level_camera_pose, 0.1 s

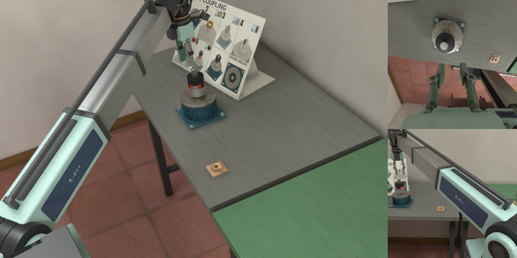R -117 718 1278, 0 100 0, 58 0 -81, 33. Base. Camera 975, -8 62 78, 99 13 0
R471679569500600500558500419033 B500500500

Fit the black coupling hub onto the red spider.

done
